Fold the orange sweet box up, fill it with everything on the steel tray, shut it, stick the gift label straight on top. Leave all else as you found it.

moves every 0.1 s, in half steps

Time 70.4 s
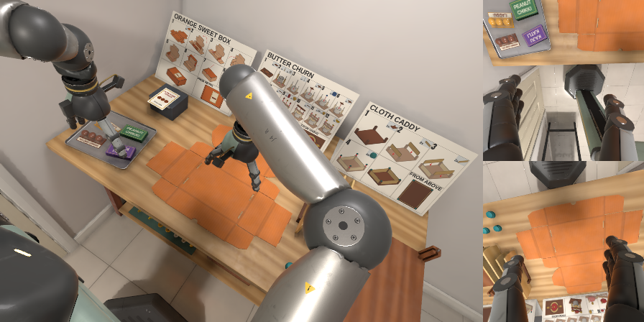C552 R523644350501600499419501558126t500425645i523574647m500574647r477574647e544568280 L436634360500600500582500442126t500576645i523426647m500426647r477426647e367550326

R501498496 L501498496
R501494496 L501494496
R499484497e499486504 L501482498e503484503
R499468497e499470504 L499468497e503468503
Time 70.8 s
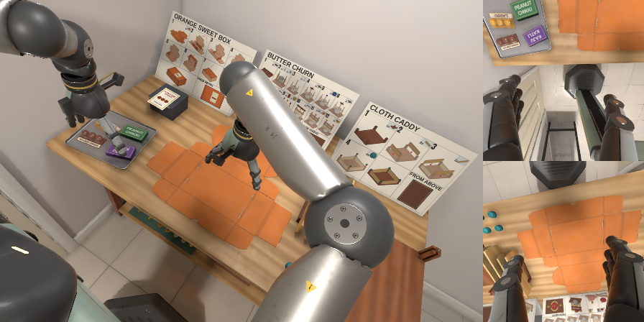C552 R523642350501600499419501558126t500425645i523574647m500574647r477574647e544567280 L436632360500600499582500442126t500576645i523426647m500426647r477426647e367549326

R500456496e499460502 L500456496e504458501
R501448496e496456500 L500448496e505456498
R501448496e493456502 L501446496e505454498
R501454496e497460503 L501454496e506456502
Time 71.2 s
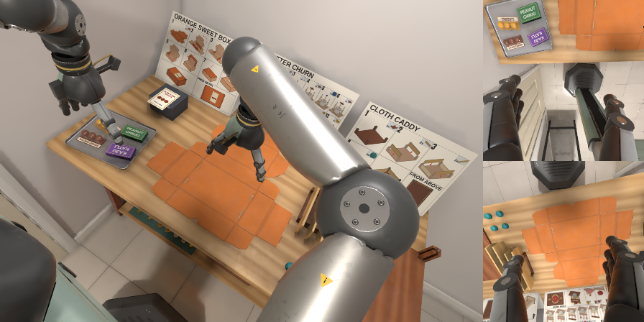C552 R523631350501600499419501558126t500425645i523574647m500574647r477574647e544557280 L436621359500600500582500442126t500576645i523426647m500426647r477426647e367539325

R499458497e497460503 L501458498e505458504
R499458497e499460504 L501458498e503458503
R500458496e499460502 L500458496e503458503
R501458496e499460502 L500458496e503458503
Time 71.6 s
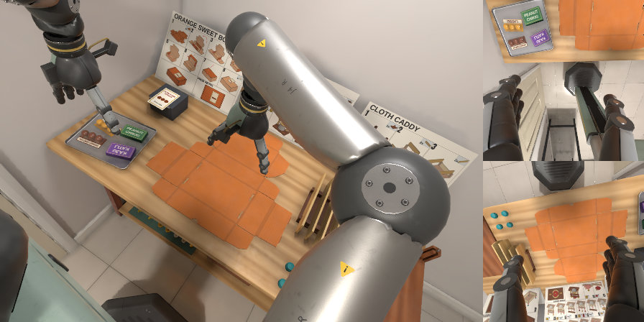C552 R523622350501600499419501558126t500425645i523574647m500574647r477574647e544548280 L436612360500600499582500442126t500576645i523426647m500426647r477426647e367530325

R501456496e497460503 L501456496e503458503
R500460496e499462504 L501460496e504460506
R500472496e503468503 L501472496e503464510
hold
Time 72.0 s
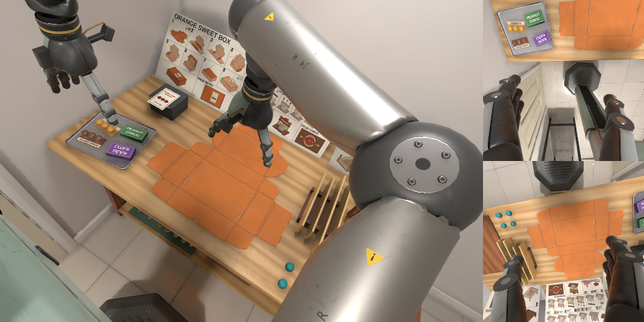C552 R523615350501600499419501558126t500425645i523574647m500574647r477574647e544540280 L436605359500600499582500442126t500576645i523426647m500426647r477426647e367521326

hold
L499498497
hold
hold
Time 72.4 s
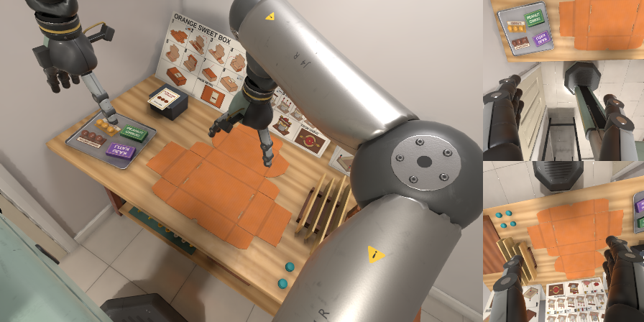C552 R523615350501600499419501558126t500425645i523574647m500574647r477574647e544539280 L436605360500600499582499442126t500576645i523426647m500426647r477426647e367521326

B499499501
B493493507
B482484517
B472475526
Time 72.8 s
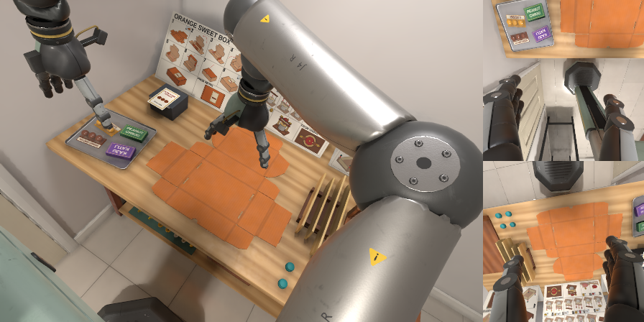C552 R520616348501600498417501555126t500425645i523574647m500574647r477574647e544539278 L432606354500600499584499445126t500576645i523426647m500426647r477426647e365521319

B469472528
B474476524
B485486514
hold
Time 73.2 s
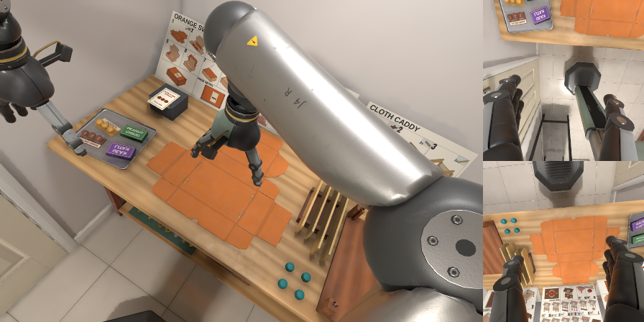C552 R515614334501600500414500550126t500425645i523574647m500574647r477574647e543539270 L427604336500600501587500450126t500576645i523426647m500426647r477426647e362521299

hold
hold
hold
R498490482 L499490480
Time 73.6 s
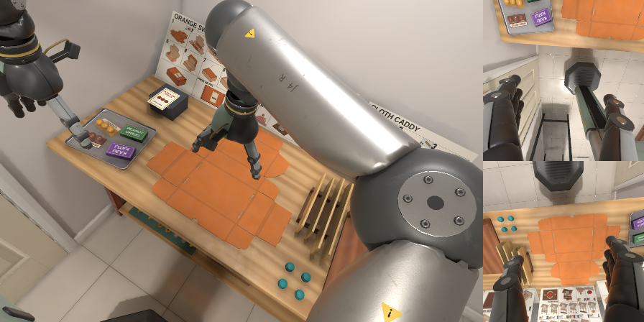C552 R515616339501600499414501550126t500425645i523574647m500574647r477574647e543539271 L427606341500600499587499450126t500576645i523426647m500426647r477426647e362521300

hold
hold
hold
hold
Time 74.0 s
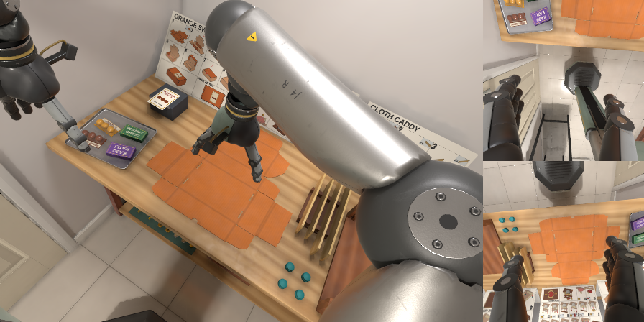C552 R515615338501600499414501551126t500425645i523574647m500574647r477574647e543539270 L428605339500600499587500450126t500576645i523426647m500426647r477426647e362521299

hold
hold
L500494496501496496500
L498494506503488493500
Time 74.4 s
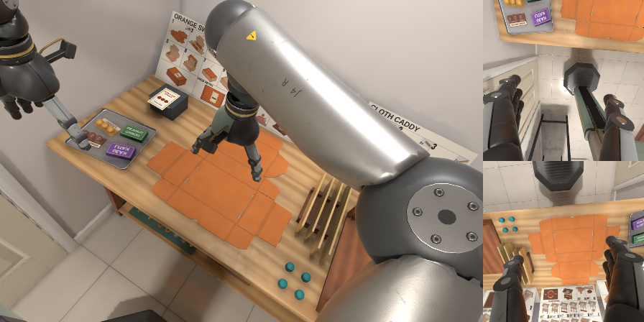C552 R515615338501600499414501551126t500425645i523574647m500574647r477574647e543539270 L427605340502600500588498452126t500576645i523426647m500426647r477426647e361522299

L495494519502480490500
L491492531501472485500e477518500
L488492538501464481500e467526496
L486492544502458477500e458536497
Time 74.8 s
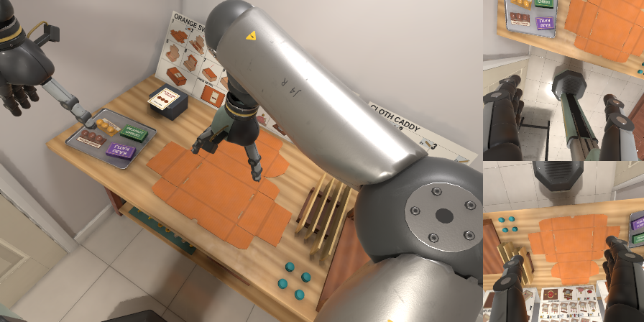C552 R515616338501600499414501551126t500425645i523574647m500574647r477574647e543539270 L425604348514599502596487474126t500576645i523426647m500426647r477426647e355526299

L481494551500452472500e453546500
L477496556497444469500e450554503
L474502563493440467500e450564507
L472512569489436466500e451574512
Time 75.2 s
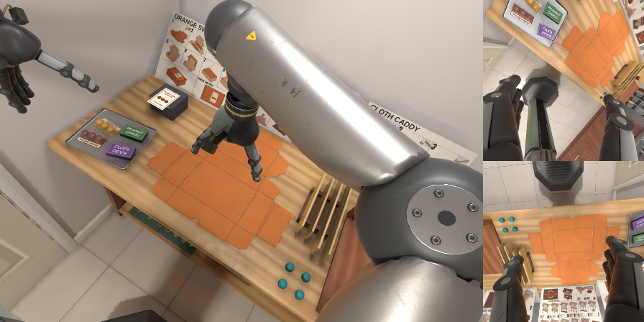C552 R515615338501600499414501550126t500425645i523574647m500574647r477574647e543539270 L420604361535593509592464516126t500576645i523426647m500426647r477426647e344539299

L472522571485436465500e455582513
L475532572480434463500e460590517
L482542570476432461500e468596522
L492556572470432461500e477604532
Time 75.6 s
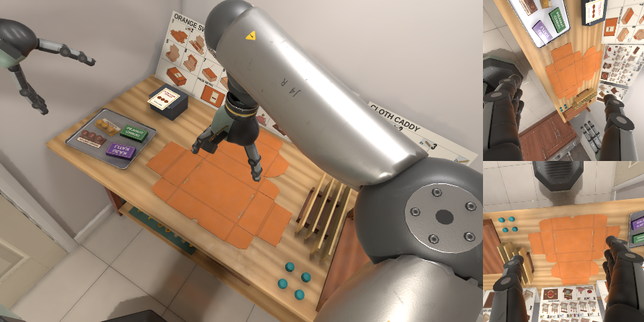C552 R515615338501600499414501551126t500425645i523574647m500574647r477574647e543539270 L416612378554582517558449564126t500576645i523426647m500426647r477426647e335558302

L506568570465436463500e491604541
L520580567459438466500e502602546
L536588563457440467500e517600551
L554590556455446471500e530600556
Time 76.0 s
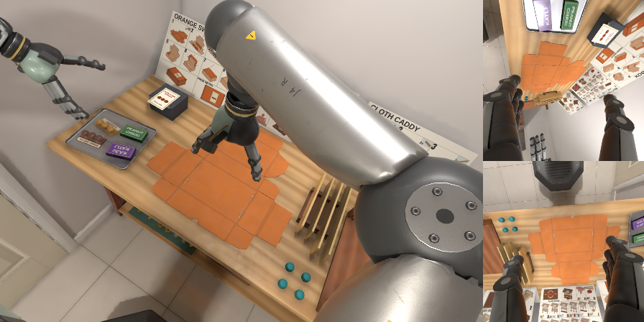C552 R515615338501600499414501551126t500425645i523574647m500574647r477574647e543539270 L422631393566572519509466594126t500576645i523426647m500426647r477426647e335580312

L571590550455450477500e544590559
L583590540456454481500e555576565
L599582532456458486500e566564563
L605580526457462490500e575552562
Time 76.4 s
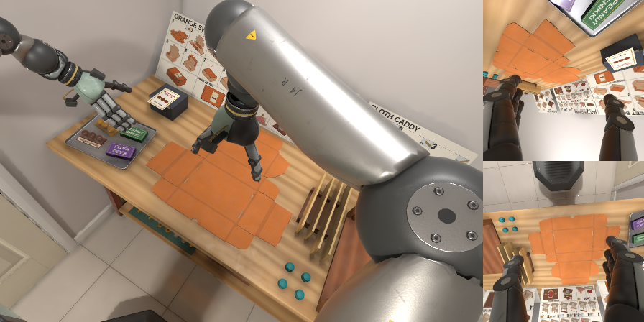C552 R515615338501600499414501551126t500425645i523574647m500574647r477574647e543539270 L441651402569570517475501597126t500576645i523426647m500426647r477426647e347597325

L608568521463466495500e580542560
L610560515467468498500e585532557
L605550509472470500500e583518552
L597540508477472504500e583508546
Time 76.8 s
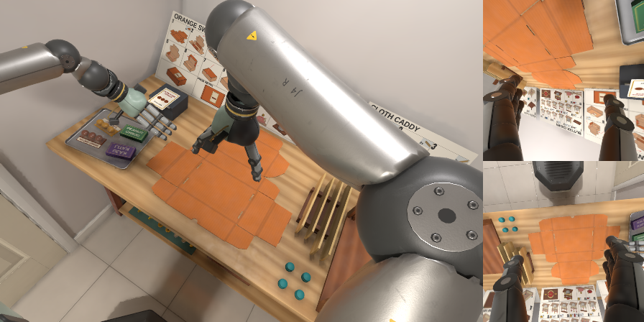C552 R515615338501600499414501551126t500425645i523574647m500574647r477574647e543539270 L465664406566573516453524585126t500576645i523426647m500426647r477426647e364604338

L589530507483476506500e583500541
L579522506486478508500e577492535
L571516505489480507500e572492529
L560508505493482506500e566490524
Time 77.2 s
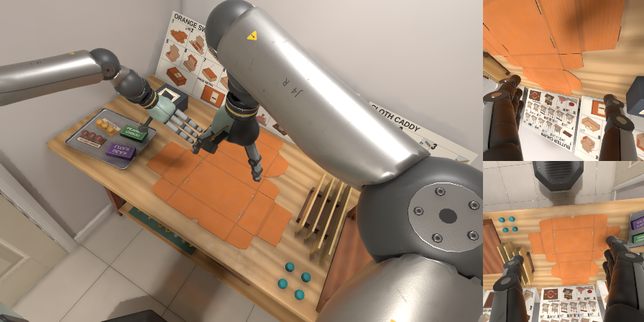C552 R515615338501600499414501551126t500425645i523574647m500574647r477574647e543539270 L481669408560578518439530573126t500576645i523426647m500426647r477426647e380603345

L549504505496484505500e555488518
L539502504498486506500e546488513
L529500502499490504500e537490509
L523498502499492502500e530494507
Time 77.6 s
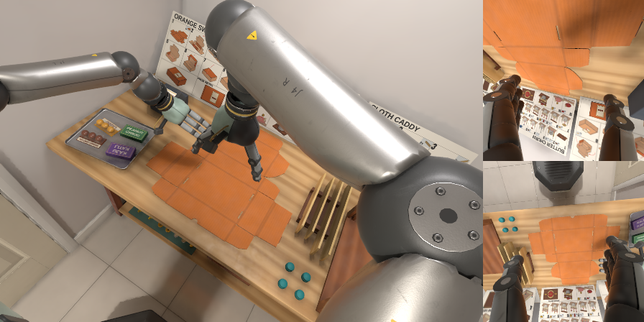C552 R515615338501600499414501551126t500425645i523574647m500574647r477574647e543539270 L489670410555581522431529566126t500576645i523426647m500426647r477426647e390600349

L513498500501494503500e523496506
hold
hold
hold
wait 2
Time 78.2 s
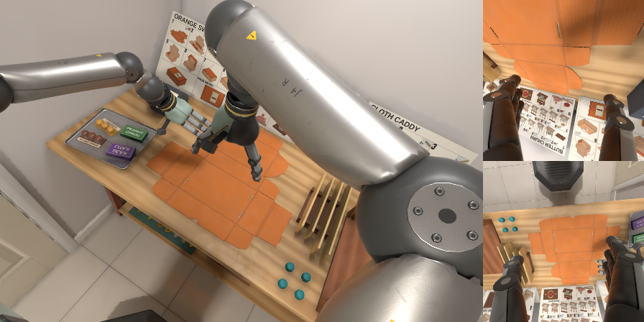C552 R515615338501600499414501551126t500425645i523574647m500574647r477574647e543539270 L490670410554581523430528565126t500576645i523426647m500426647r477426647e392600349

L500496496
L500494494
L500496494
hold
hold
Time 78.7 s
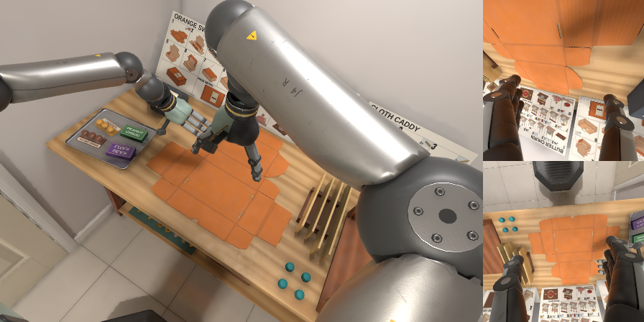C552 R515615338501600499414501551126t500425645i523574647m500574647r477574647e543539270 L490670410554581523430528565126t500576645i523426647m500426647r477426647e391599349

R505502498502500501500
R521526506508498501500t500501500e519504494 L501502498t500499500i500501500m500501500r500501500
R541550515515496501500t500506502i500497501m500497501r500497501e535506485 L501508498t500493502i500504501m500504501r500504501
R550560521516496502500t500501500i500499500m500499500r500499500e538510484 L501510496t500499500i500501500m500501500r500501500
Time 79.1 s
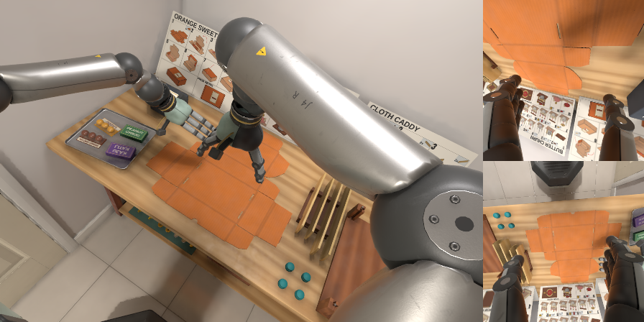C552 R519621340500600505413498549126t500426645i523573647m500573647r477573647e547540268 L490671410554581523430528565126t500574645i523427647m500427647r477427647e391600349

R552562521519498501500t500503500i500496500m500496500r500496500e539518487 L501510496t500497500i500504500m500504500r500504500
R549562523519496501500t500503499i500496499m500496499r500496499e544530491 L501508498t500497499i500504499m500504499r500504499
R547560522518496503500e547538494 L498508499i500504500m500504500r500504500
R550560521519496501500t500503500i500496500m500496500r500496500 L499508497t500497500i500504500m500504500r500504500
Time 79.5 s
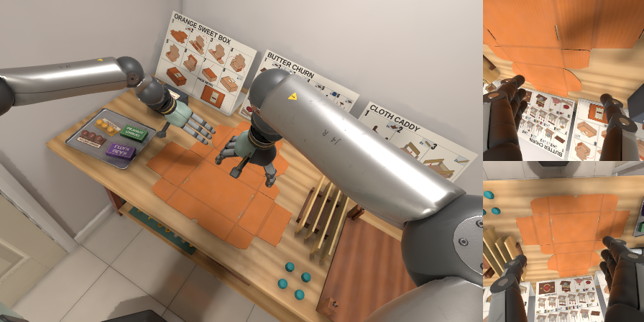C552 R530635346499599517412491546120t500430645i523568647m500568647r477568647e557545265 L490673410554581523430528565120t500570645i523432647m500432647r477432647e392601349

R550562521519496501500t500503500i500495500m500495500r500495500 L501510496t500497500i500505500m500505500r500505500
R550562521519496501500i500495500m500495500r500495500 L501510498t500497500
R550560521519496501500t500504499i500495500m500495500r500495500 L501508498t500495500i500504500m500504500r500504500
R550562521519498501500i500495500m500495500r500495500 L499508497t500497500i500504500m500504500r500504500
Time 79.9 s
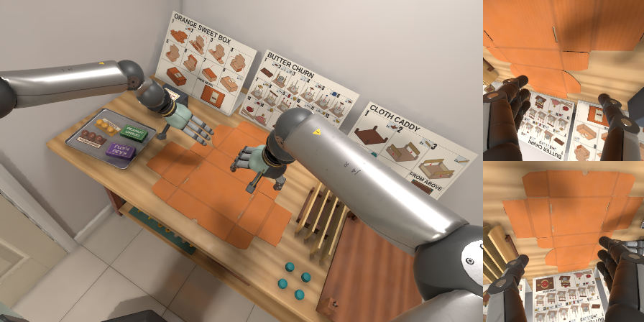C552 R541649352498595530410485542111t500433645i523562647m500562647r477562647e566555263 L490676410554581523430528565111t500566645i523438647m500438647r477438647e392602349

R549562523519498501500t500504500i500495500m500495500r500495500 L499510497t500496500i500504500m500504500r500504500
R549562523518496503500t500503500i500495500m500495500r500495500e525548495 L499510497i500504500m500504500r500504500
R549560523518496503500t500505500i500495500m500495500r500495500e524550494 L501508498t500496500i500504500m500504500r500504500
R550560521519496501500t500504500i500495500m500495500r500495500e524554492 L501508498t500496500i500505500m500504500r500504500
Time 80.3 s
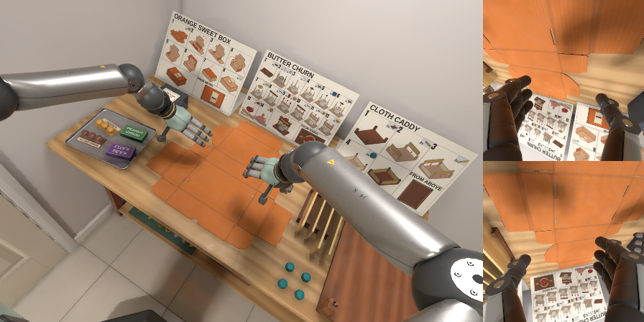C552 R551663358496591542410478537102t500438645i523557647m500557647r477557647e573565261 L490679411554581523430528565102t500562646i523442647m500442647r477442647e392603348

R550562521519496501500t500505500i500495500m500495500r500495500 L501508498t500496499m500505500r500505500
R549560523519496501500i500495500m500495500r500495500 L499508497t500493499i500505500m500505500r500505500
R547562522519496501500t500505500i500495500m500495500r500495500 L499512497t500496499i500505500m500505500r500505500
R542560518517498500500t500505500i500496500m500496500r500496500 L499516497t500494500i500505500m500505500r500505500
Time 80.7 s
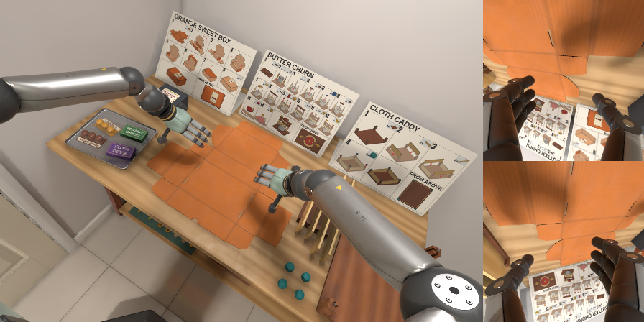C552 R562677363494584554409474531091t500442645i523551647m500551647r477551647e577578259 L490681411554581523430528565091t500556645i523447647m500447647r477448647e393605348

R532558512513498500500t500506500i500495500m500495500r500495500 L499522497t500497500i500505500m500505500r500505500
R519556507i500496500m500496500r500496500 L499534497t500494500i500505500m500505500r500505500
R506552502t500505500i500495500m500495500r500495500e494558504 L499546497t500496500i500505500m500505500r500505500
R498548499502500501500t500504500i500496500m500496500r500496500e493554508 L499550497t500493500i500505500m500505500r500505500
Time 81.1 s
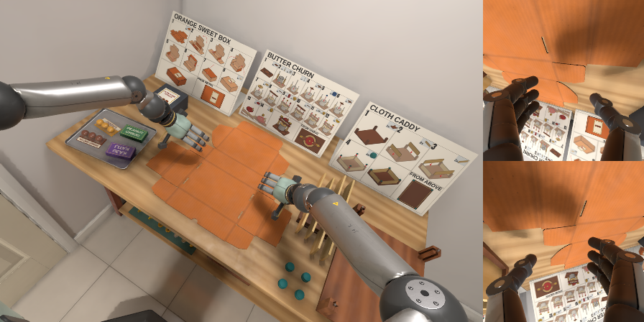C552 R566690366493581558408472529081t500447645i523546647m500546647r477546647e577589260 L490689411554581523430528565081t500552645i523453647m500453647r477453647e394608348

R501548498t500504500e488542510 L500546496t500497500i500504500m500504500r500504500
R499528497t500504500e489526513 L499528497500500500500t500497500
R500508496t500505500e494510504 Lt500497500
Rt500505500e495504507 Lt500496500
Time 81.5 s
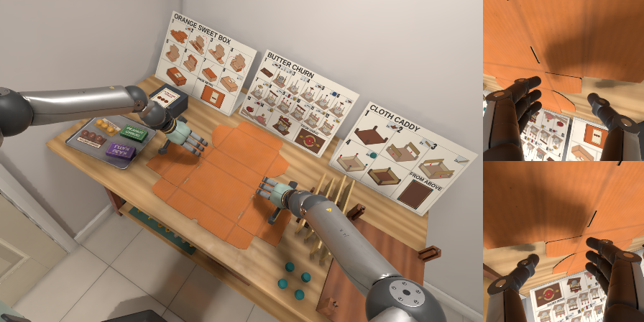C552 R567697366493581558409471529075t500451645i523544647m500544647r477544647e576595260 L490696411554581523430528565074t500548645i523457647m500457647r477457647e396611347

Rt500506500i500496500m500496500r500496500 Lt500496500i500503500m500503500r500503500
Rt500511499i500493500m500493500r500493500 Lt500499500i500501500m500501500r500501500
Rt500501500i500499500m500499500r500499500 Lt500498500i500501500m500501500r500501500
Ri500502500m500502500r500502500 Lt500499500i500499500m500499500r500499500
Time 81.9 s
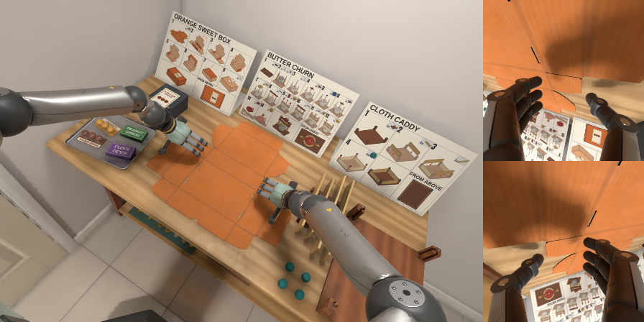C552 R567697366493581558409471529064t500459645i523540647m500540647r477540647e576594260 L490696411554581523430528565070t500545645i523458647m500458647r477458647e396611347

R500496496
hold
hold
hold
R500504496 L500506496
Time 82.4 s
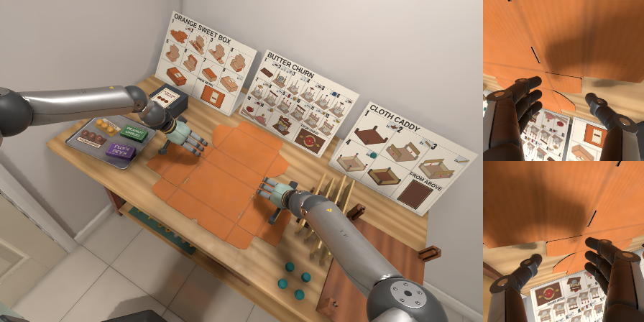C552 R567696365493581558409471529069t500456645i523542647m500542647r477542647e576594260 L490696411554581523430528565070t500545645i523457647m500457647r477457647e396611347

R500512496 L500512494
R501516496 L498516493
R501516496 L498516495
R500514496 L498516495
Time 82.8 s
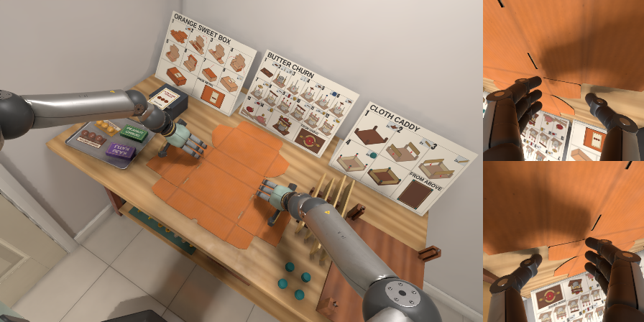C552 R567700365493581558409471529069t500456645i523542647m500542647r477542647e576597260 L490699410554581523430528565070t500545645i523457647m500457647r477457647e397613347

R497508497 L498514495
R497508497
hold
Rt500499500
Lt500501500
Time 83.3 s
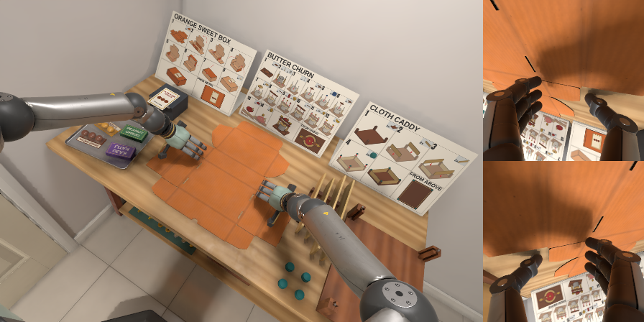C552 R567700365494581558408472529068t500456645i523542647m500542647r477542647e576597261 L489700410554581524430528566069t500544645i523457647m500457647r477457647e397614346

R495506496t500498500 L500506494
R488504493 L501506485
R477504487 L503504475
R471502481e508516490 L497504467
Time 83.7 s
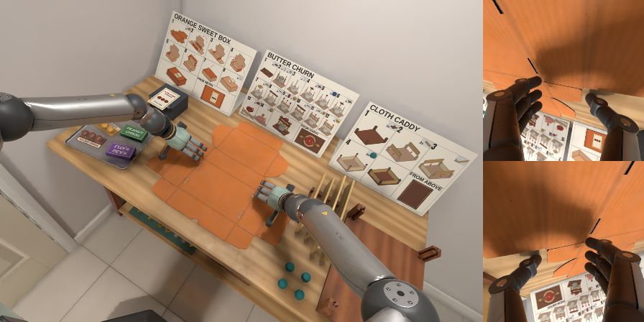C552 R565700364494581558408472529070t500455645i523542647m500542647r477542647e576597260 L490700408554581524430527566070t500545645i523457647m500457647r477457647e396614346

R473502475 L490504464t500500501
R472502466 L479504460
R469502457 L472504454
R464502448 L464504446
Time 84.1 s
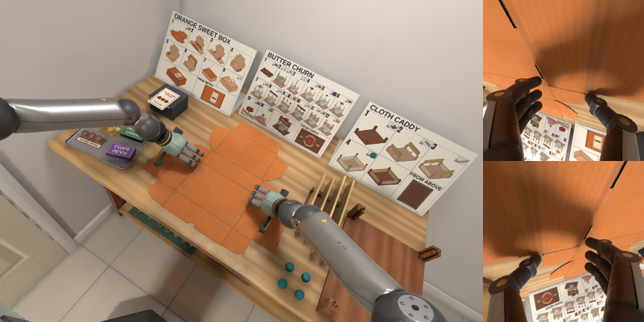C552 R559700358494581558408472528070t500455645i523542647m500542647r477542647e580597256 L487700400554581524430528566069t500544645i523457647m500457647r477457647e388614345

R460502442 L460504440e451492488
R460504440 L458504442
R460504440e516498474 L458504442
R461504439e512500479 L460504440
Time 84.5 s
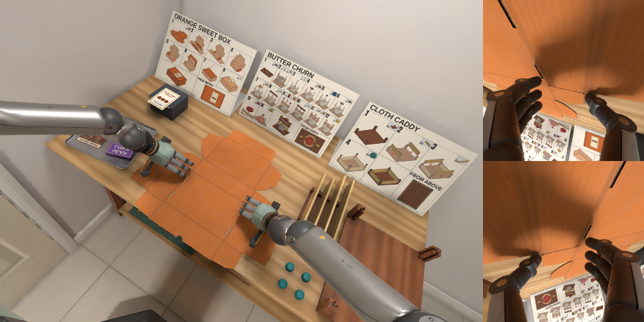C552 R551700346494581559408472528070t500455645i523542647m500542647r477542647e584596249 L478700389554581524430528566069t500544645i523457647m500457647r477457647e376612341

R458504440499500502500e512500479 L460504440
R460504440t500500501e513502477 L460504442t500502500
R463504444e509504482 L463504446
R469504452 L468504454t500502499
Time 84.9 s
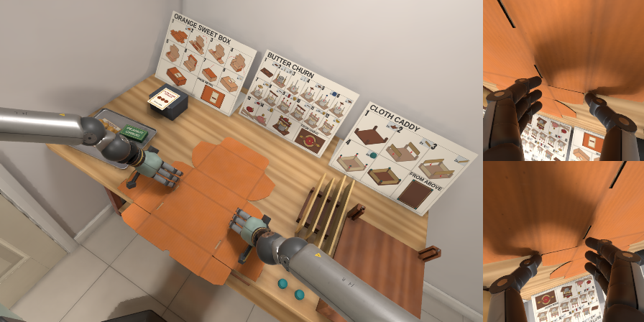C552 R543700335494581559408472528069t500455645i523542647m500542647r477542647e587596244 L470700377554581524430528566069t500544645i523457647m500457647r477457647e366610337

R475504463 L477504464
R485504477 L487504478
R495504490t500500499
L498504495
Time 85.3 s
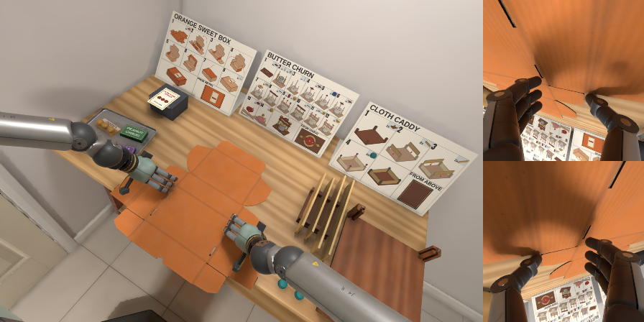C552 R540700330494581559408472528069t500456645i523542647m500542647r477542647e587596243 L468700373554581523430528566070t500545644i523457647m500457647r477457647e362610335

hold
R498500495 L498500495t500500501
R503480499499498504500 L496482492501506503500
R511462506498494510500t500502500i500498500m500498500r500498500 L498462489504512506500t500498501i500502500m500502500r500502500
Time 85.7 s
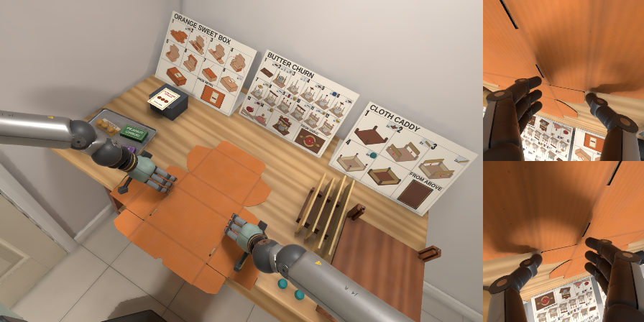C552 R540697331491581558408470527069t500456645i523542647m500542647r477542647e588595242 L467698372554581522432526568070t500545645i523457647m500457647r477457647e362609335

R517462517499486521500t500503500 L503460474512524513500t500496500
R523474525500478530500t500509500i500495500m500495500r500495500 L507474453519536522500t500489499i500505500m500505500r500505500
R526482529500474534500t500503500i500497500m500497500r500497500 L509484441524544528500t500498500i500502500m500502500r500502500
R525486531499472536500t500504500 L510488438526548529500t500497500i500505500m500505500r500505500
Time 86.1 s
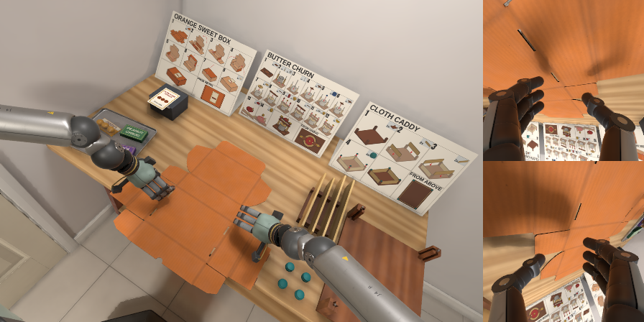C552 R544692336464577554414451513060t500461645i523539647m500539647r477539647e590593238 L468693362546586521451505587061t500539645i523461647m500461647r477461647e363606337

R522488532499472538500t500513498i500492499m500492499r500492499 L508490437526548529500t500498500i500501500m500501500r500501500
R520488531499470538500t500503500i500497500m500497500r500497500 L507490436526548529500t500489498i500505499m500505499r500505499
R520488531499470538500t500503500i500495500m500495500r500495500 L507490434526548529500t500497500i500502500m500502500r500502500
R519490530499472538500t500505500i500497500m500497500r500497500 L509488435526546529500t500496500i500505500m500505500r500505500e564494530
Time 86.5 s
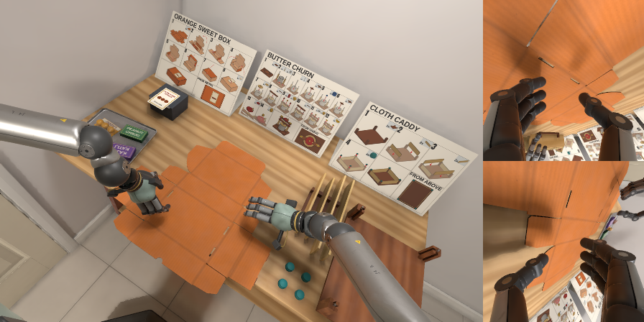C552 R549690344434563541430428497050t500467644i523534646m500534646r477534646e586599245 L470691348535591524488480597052t500534644i523464646m500464646r477464646e371606341

R516496527498476533500t500515497i500492499m500492499r500492499 L508490439524544528500t500498501i500505501m500505501r500505501
R515502523498480527500t500501500i500498500m500498500r500498500 L507490441522542527500t500496500i500505500m500505500r500505500
R510512514499486519500t500501500i500499500m500499500r500499500 L506492438522542527500t500496500i500505500m500505500r500505500e591494530
R504524508500492511500t500494502i500500501m500500501r500500501 L509492435524544528500i500502500m500502500r500502500e620472534
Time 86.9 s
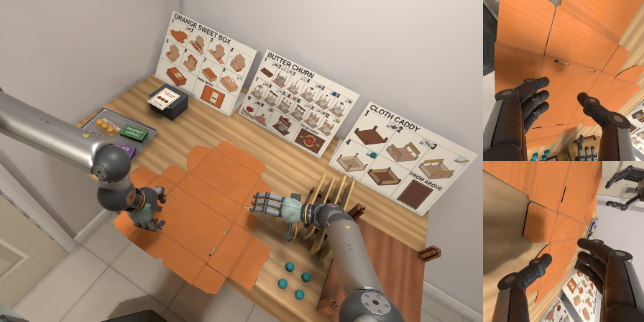C552 R551691348419549531446417490041t500472644i523530646m500530646r477530646e573611259 L471689336525592530525464590044t500531645i523470647m500470647r477470647e388604347

R502522501 L508498439523538524500t500488498i500506499m500506499r500506499e624466527
R501512498 L506508443519530518500t500499500i500502500m500502500r500502500e621470513
L502522449514516509500t500497500i500505500m500505500r500505500e601486503
L499534457508506501500t500497501i500504500m500504500r500504500e579498495
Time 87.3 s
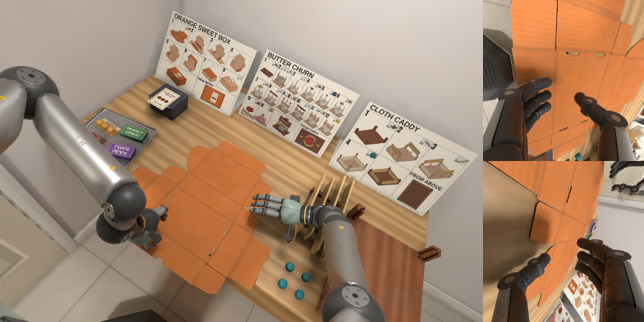C552 R552694349418548530447416489043t500469645i523530647m500530647r477530647e568616262 L472692324522590537546457578035t500527644i523474646m500474646r477474646e413599351

L499538463505500498500i500505500m500505500r500505500e568508489
L499538468505498498500i500505500m500505500r500505500e566512488
L498534476t500495500i500505500m500505500r500505500e551504489
L497532486i500505500m500505500r500505500e533494493
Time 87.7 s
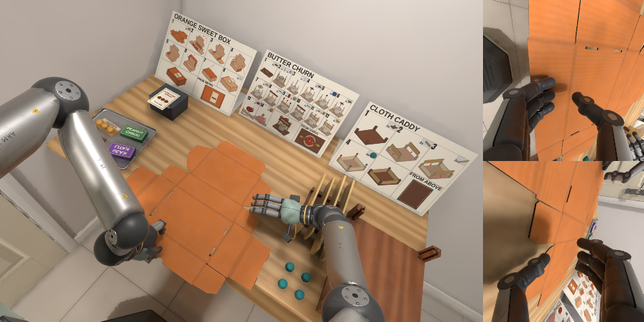C552 R552694349418549530446416489043t500469645i523530647m500530647r477530647e569616262 L472700319523589540545453576025t500522645i523480646m500479646r477479646e427600348

L496530492500500500500t500496500i500505500m500505500r500505500e514500497
L498528495t500492497i500504499m500504499r500504499
R494498498 L498522495t500484494i500507498m500507498r500507498
R494498500 L497514497t500479491i500510497m500510497r500510497
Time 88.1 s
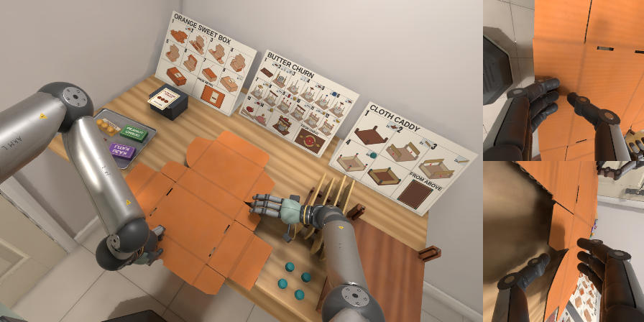C552 R551694349418549531446416489043t500469645i523530647m500530647r477530647e569616262 L472706318523589540545454576008t500512642i523486645m500486645r477486645e429602347

R485498505501500503500 L499508497t500485494i500507498m500507498r500507498
R472500513500500504500 Lt500509504i500496502m500496502r500496502
R461502520500500504500
R454502526502500505500 Lt500513506
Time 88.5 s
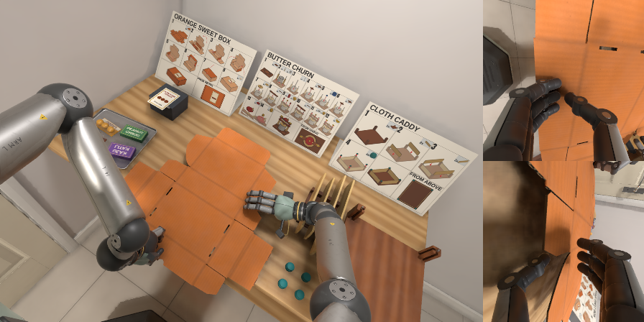C552 R545695353417546531449415489043t500469645i523530647m500530647r477530647e564618265 L472707318523589540545454576008t500513643i523487645m500487646r477487646e429603347

R454502526502500505500 Li500495502m500495502r500495502
R455502524502502507500
R467500515 Li500496501r500497501
Li500497501m500497501
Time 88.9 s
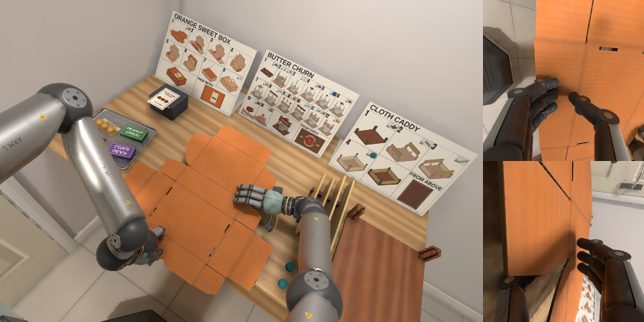C552 R538696358415542531452413488043t500469645i523530647m500530647r477530647e556623269 L472707318524589540545454576015t500517645i523484647m500484647r477484647e429603347

hold
hold
Lr500501500
hold
Lm500499501
